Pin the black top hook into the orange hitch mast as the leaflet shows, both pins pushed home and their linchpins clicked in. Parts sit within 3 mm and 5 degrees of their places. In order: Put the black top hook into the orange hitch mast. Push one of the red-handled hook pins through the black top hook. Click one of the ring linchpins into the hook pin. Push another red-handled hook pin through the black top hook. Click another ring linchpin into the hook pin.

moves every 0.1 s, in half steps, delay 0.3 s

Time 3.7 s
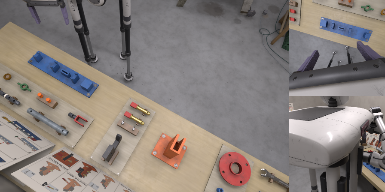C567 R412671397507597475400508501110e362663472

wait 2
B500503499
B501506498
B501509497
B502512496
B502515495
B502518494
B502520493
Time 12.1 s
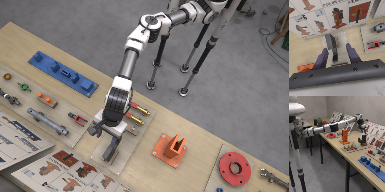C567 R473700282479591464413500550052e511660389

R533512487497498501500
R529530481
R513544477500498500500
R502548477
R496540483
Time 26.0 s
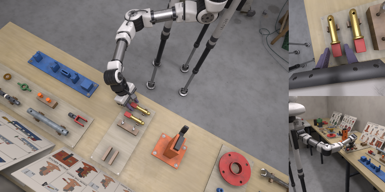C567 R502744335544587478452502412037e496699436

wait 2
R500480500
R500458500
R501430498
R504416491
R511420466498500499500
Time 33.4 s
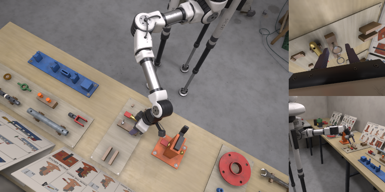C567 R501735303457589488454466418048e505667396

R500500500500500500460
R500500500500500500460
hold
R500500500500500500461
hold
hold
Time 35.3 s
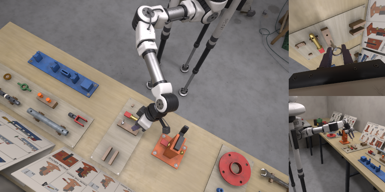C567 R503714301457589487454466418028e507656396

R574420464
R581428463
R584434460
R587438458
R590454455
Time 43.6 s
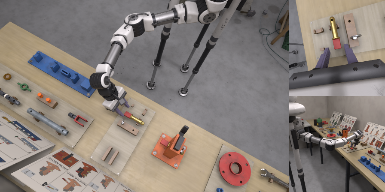C567 R490735325544587477452501412042e496692422

R506512496
R512526492
R517534489
R516530491502500501500
R514526492
R511522494
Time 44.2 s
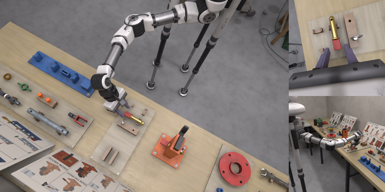C567 R491737324544587477452501412042e497694422

R508516497
R503506499
hold
R497498501500500500460
R499500502500500500460
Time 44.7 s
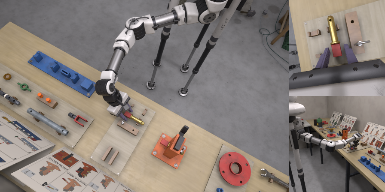C567 R495744322544587478452502412042e498697421

R500500500500500500460
hold
hold
R500500500500500500470
hold
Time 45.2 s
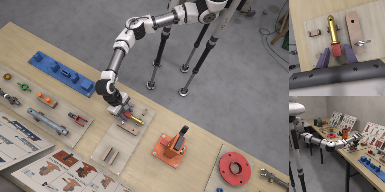C567 R494744322544587478452502412042e498697421

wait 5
R500482500
R500460500
R500432500
R501414498
R509406488499500497500
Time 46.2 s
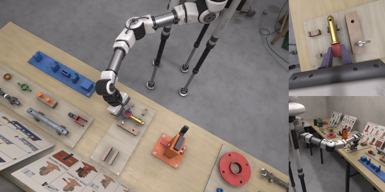C567 R494743322544587478452502412023e498696421

R520410476
R537426454498500499500
R552440437498500499500
R560452427
R560460427496500499500
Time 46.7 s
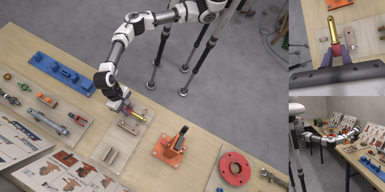C567 R496722320544587478452502412023e496686418

R556472438
R549482450
R540490462
R532494474
R518496486
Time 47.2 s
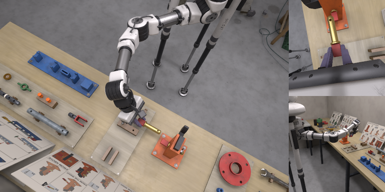C567 R511711303544587477452501412023e501679403

R506498496
hold
hold
R510496497501502503500
R517496494
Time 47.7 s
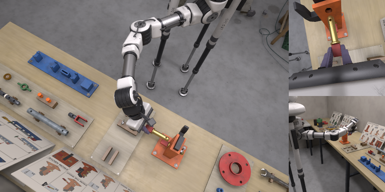C567 R517709296544587476452500412023e503678398

R521496489501500503500
R522498487
R528498483
R536498480
R546498475
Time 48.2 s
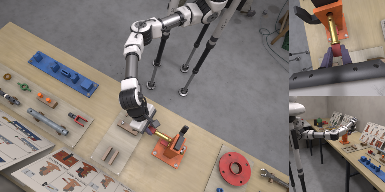C567 R521709295542588477452500412023e504677397

R551498473
R549498474
R541498477
R530498484
R521498489
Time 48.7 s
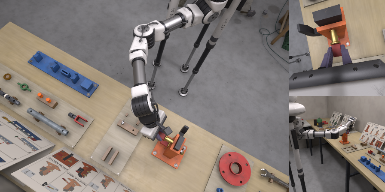C567 R532709289542588477452500413023e507677391

R513498494
hold
hold
R503498497498500499524
hold
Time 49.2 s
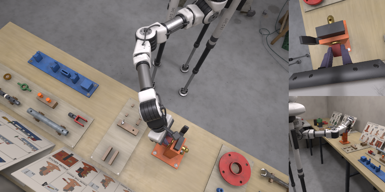C567 R537709286542588477451500413023e510676388

hold
hold
hold
hold
hold
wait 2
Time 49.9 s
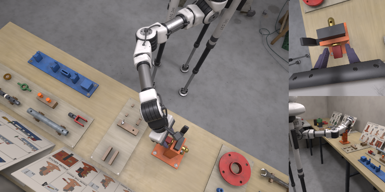C567 R538709285542588476452500413047e510676387

hold
R492484505500500504500
R480470512503502510500
R459466523504504519500
R442478533504504527500
R429492539504506534500
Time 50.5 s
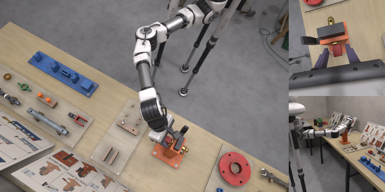C567 R537707286540588477451499413047e510676388

R428504541505506536500
R428510541505506538500
R429516539505506538500
R432526538505506536500
R434536537507506537500
